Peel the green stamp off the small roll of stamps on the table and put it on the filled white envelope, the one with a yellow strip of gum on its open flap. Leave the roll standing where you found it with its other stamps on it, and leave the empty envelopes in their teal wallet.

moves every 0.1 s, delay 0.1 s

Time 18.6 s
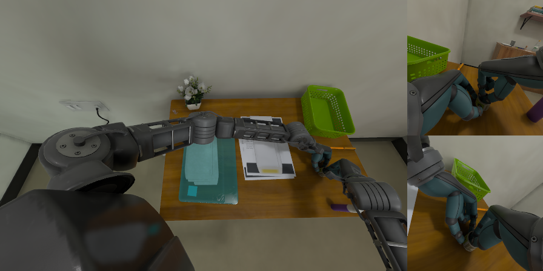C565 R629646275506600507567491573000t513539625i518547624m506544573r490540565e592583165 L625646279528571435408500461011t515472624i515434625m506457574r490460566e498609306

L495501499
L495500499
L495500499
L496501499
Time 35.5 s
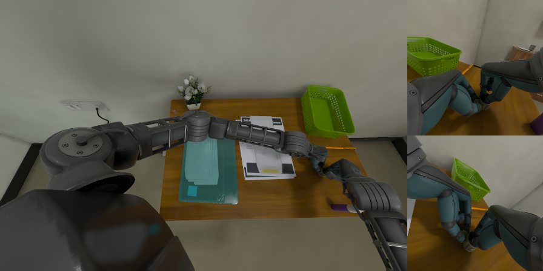C565 R629646275506600507567491573000t513538625i518547624m506544573r490540565e592583165 L622644278541571443419500441000t515462624i516443626m506456575r490460566e493612310

Lt500497501i501506500
Lt500497500i501506499
Lt500496500i501508498
Lt500494500i501508498
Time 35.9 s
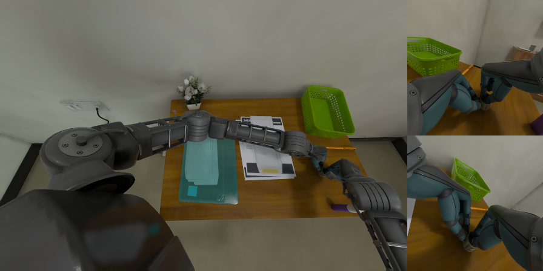C565 R629646275506600507567491573000t513538625i518547624m506544573r490540565e592583165 L622644279541571443419500441000t515459624i516445626m506456575r490460566e493612310

hold
L498501498
Lt500493497i501509497m500500499
Lt501485495i503517494m500500497r500500498
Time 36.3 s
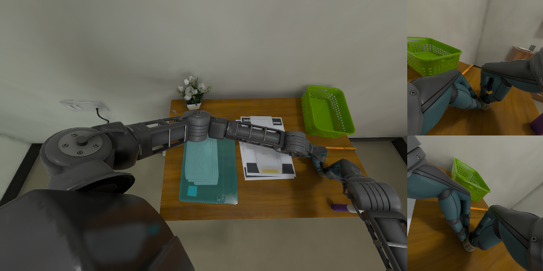C565 R629646275506600507567491573000t513538625i518547624m506544573r490540565e592583165 L622644278541571443419500441000t515458626i516445627m506456574r490460566e493612310

Lt501480493i504523491r500500497
Lm500500497
Lm500500497r500500497
Lm500500497r500500497
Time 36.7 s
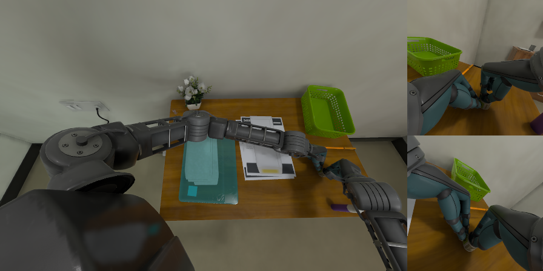C565 R629646275506600507567491573000t513538625i518547624m506544573r490540565e592583165 L622644278541571443419500441000t515458626i517446626m506456570r490460562e493612310

L499500498m500500497
Lm500500497r500499497
Lm500500497
L499501499m500500497r500499497
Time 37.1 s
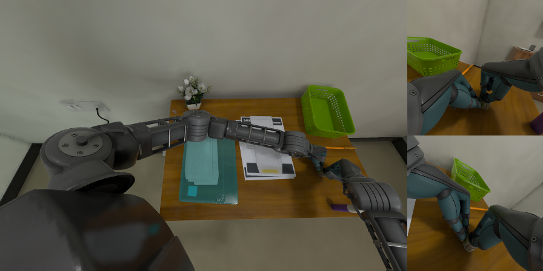C565 R629646275506600507567491573000t513538625i518547624m506544573r490540565e592583165 L622644278541571443419500441000t515457626i517446626m506456567r490459559e492612310

Lm500500497
Lr500499498
Lm500499498
Lr500499499
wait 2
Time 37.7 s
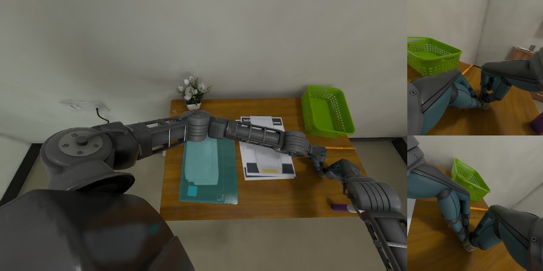C565 R629646275506600507567491573000t513538625i518547624m506544573r490540565e592583165 L622644278541571443419500441000t515458626i517446626m506455563r490457556e492612310

L498501499
hold
L497500499
L497500499t501485495i503518494
L497501499t500490496i501513495
